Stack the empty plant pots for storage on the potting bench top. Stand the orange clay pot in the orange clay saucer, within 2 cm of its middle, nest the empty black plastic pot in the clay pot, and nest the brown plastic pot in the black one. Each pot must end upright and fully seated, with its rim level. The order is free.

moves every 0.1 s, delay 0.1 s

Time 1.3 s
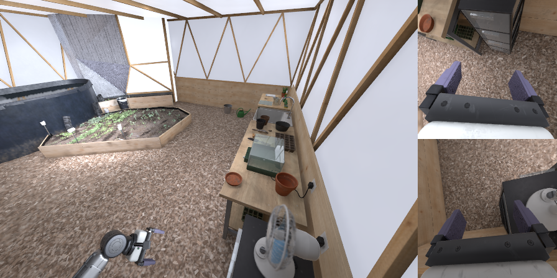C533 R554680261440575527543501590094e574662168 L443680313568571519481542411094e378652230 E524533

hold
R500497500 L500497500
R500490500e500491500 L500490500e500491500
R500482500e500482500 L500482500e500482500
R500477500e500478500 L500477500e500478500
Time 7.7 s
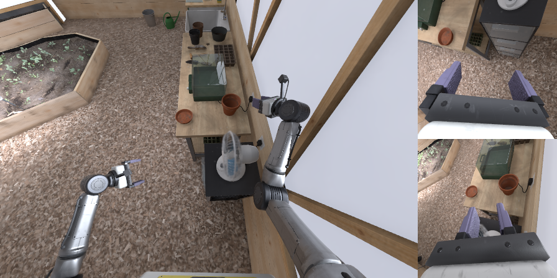C564 R554621359461555574591514538036e556642263 L414670292555571544517542411094e386642195 E501564

B565504487
B562505488
B557506490
B550505491
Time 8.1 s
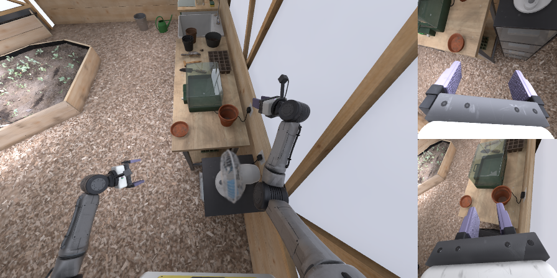C564 R554621359461555574591514538036e556642262 L414670293555571544517542411094e386642194 E501564

B543504492
B535504493
B526503495
B516502497
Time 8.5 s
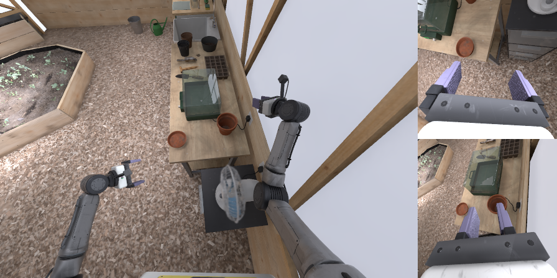C564 R554621359461555574591514538036e556642260 L414670293555571544517542411094e387642192 E501564

B507501499
B506501500
B513502502
B524503503
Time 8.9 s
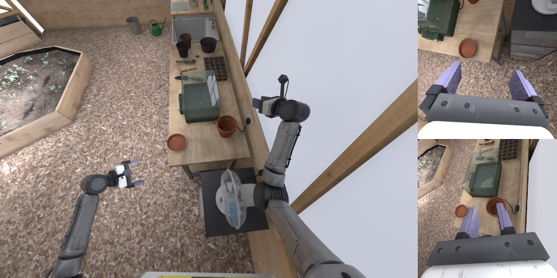C564 R554622359461555574591514538036e556642261 L414670292555571544517541411094e387642191 E501564

B535504504
B544506505
B551507506
B557506506
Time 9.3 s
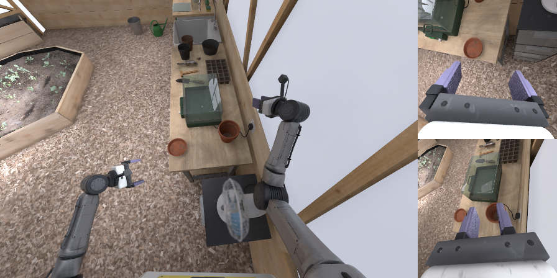C564 R554621359461555574591514538036e556642263 L414670292555571544517542411094e386642193 E501564

B562506507
B565507507
B567508508
B567507508
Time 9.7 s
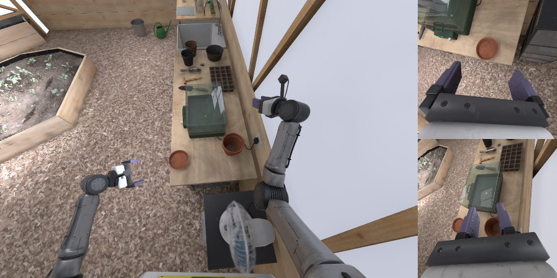C564 R554621359461555574591514538036e556642263 L414670292555571544517542411094e386642194 E501564

B566505507
B563505507
B559505507
B553504506
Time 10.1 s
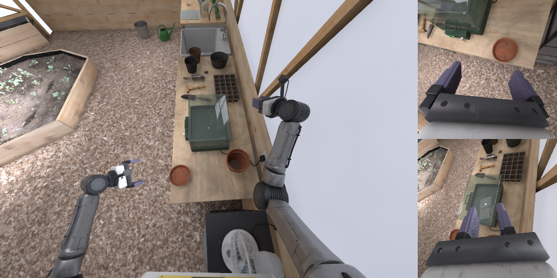C564 R554621359461555574591514538036e556642263 L414670293555571544517542411094e387642193 E501564

B547503505
B538503504
B529502503
B519501502
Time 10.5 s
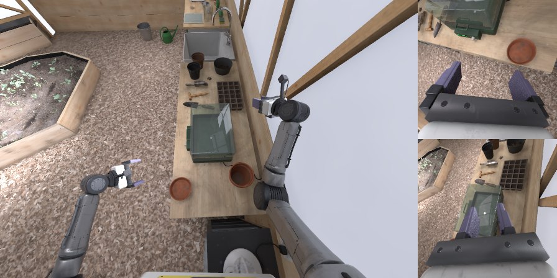C564 R554621360461555574591514538036e556642261 L414670293555571544517542411094e387642192 E501564

B509500501
hold
hold
hold
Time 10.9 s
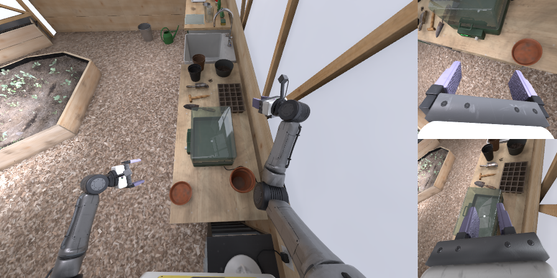C564 R554621359461555574591514538036e556642259 L414670292555571544517542411094e387642190 E501564

hold
hold
L510503498500501500460
L522506497500502500500
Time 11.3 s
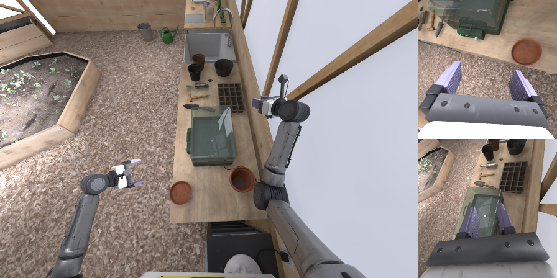C564 R554621359461555574591514538036e556642259 L414670292555571544517542411094e387642190 E501564

L535509495501503501500
L542510494501503501500
L548512492501504501500
L551513492501504501500
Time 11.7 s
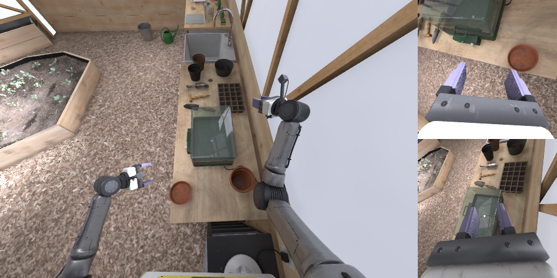C564 R554621359461555574591514538036e556642259 L430674290556571542513543410068e395647189 E501564

L552513492501504501500
L552513492501504501500
L552513492501504501500
L552513492501505501500
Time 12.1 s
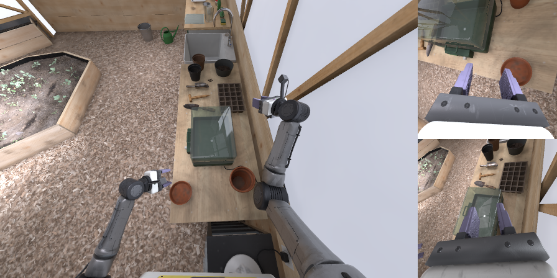C564 R554621359461555574591514538036e556642259 L453680286558571540506544411054e408652189 E501564

L551513492501505501500
L551513492501504500500
L552513492501504500500
L552512492501504501500
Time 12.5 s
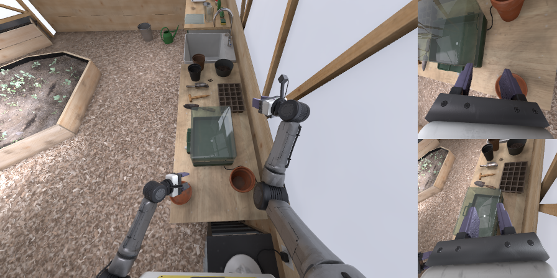C564 R554621359461555574591514538036e556642259 L476686283560571537500546411054e422656189 E501564

L551513492501504501500
L551513492501504501500
L551513492501505501500
L552513492501505501500
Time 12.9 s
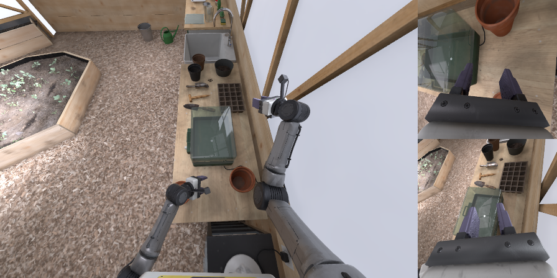C564 R554621359461555574591514538036e556642259 L498692279561572534494547412054e437658190 E501564

L551513492501504501500
L551513492501504501500
L551513492501504501500
L551512492501504501500e530497508
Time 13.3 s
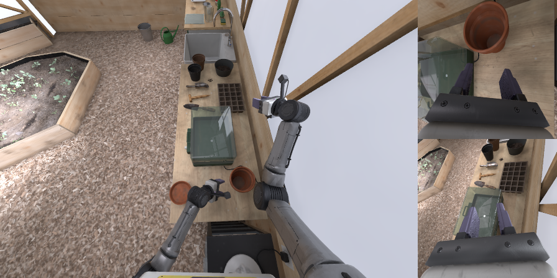C564 R554621359461555574591514538036e556642259 L521698276562572531487549414054e452657192 E501564

L548511492501504501500e521498514
L542510493501504501500e514500518
L532509495e507501517
L522506496500502500500e502501515
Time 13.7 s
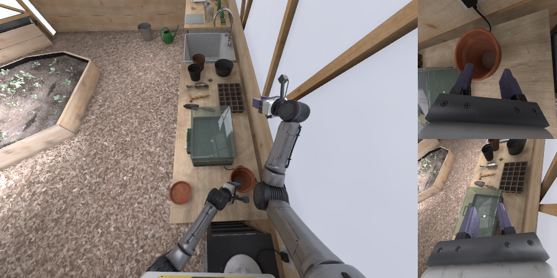C564 R554621359461555574591514538036e556642259 L541702272562573529481550415054e460657199 E501564

L510503498e499500509
hold
hold
hold
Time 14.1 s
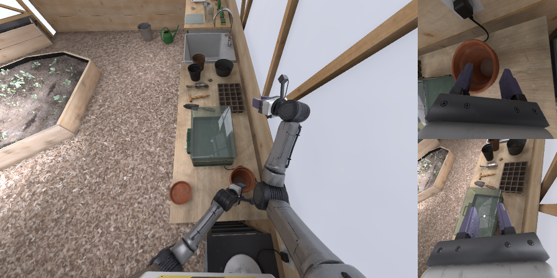C564 R554621359461555574591514538036e556642259 L545704272563573528480550416054e459657201 E501564

hold
L501509500
L502519501
L504527501e497501517
L506531502501500500500e496501522
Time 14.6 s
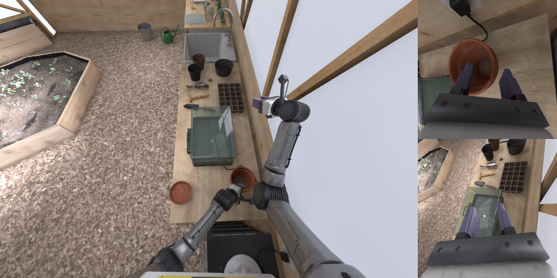C564 R554622359461555574591514538036e556642259 L546709272563573528480550415054e459657205 E501564

L507528503e500500523
L509521503e502499522
L506511503e498499519
Le493500514
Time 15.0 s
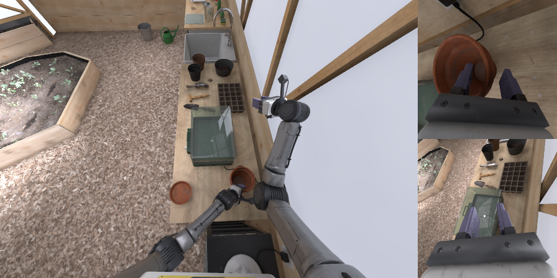C564 R554621359461555574591514538036e556642259 L549720273563572529480550416054e459657214 E501564

L500501500500500500484e492501512
L503505501e499499511
L507509503e508497511
L507506503
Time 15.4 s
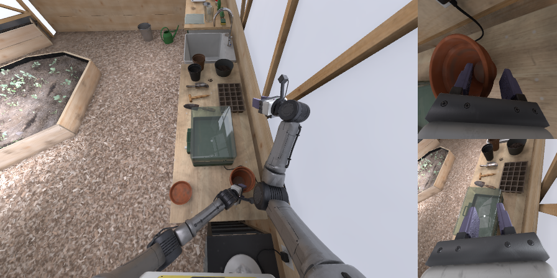C564 R554622359461555574591514538036e556642259 L550722274563572529481551416054e459656219 E501564

hold
L500500500
L500500500500500500461
hold
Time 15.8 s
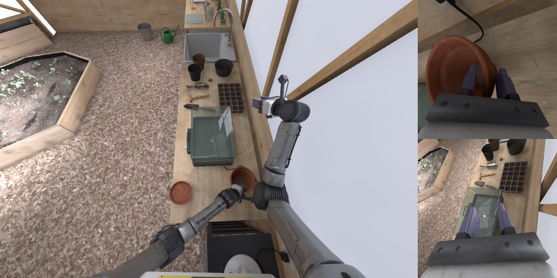C564 R554622359461555574591514538036e556642259 L551723274563572529480551416034e460656220 E501564

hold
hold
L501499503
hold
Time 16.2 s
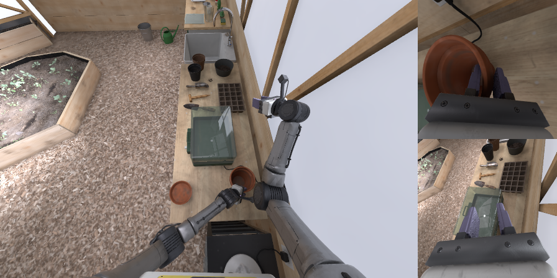C564 R554622359461555574591514538036e556642259 L551723273562573527480548415025e460656220 E501564

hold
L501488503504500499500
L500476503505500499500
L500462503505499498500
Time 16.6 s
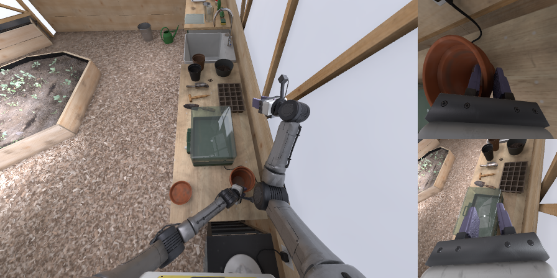C564 R554622359461555574591514538036e556642259 L551721274562574527480548415025e459657218 E501564

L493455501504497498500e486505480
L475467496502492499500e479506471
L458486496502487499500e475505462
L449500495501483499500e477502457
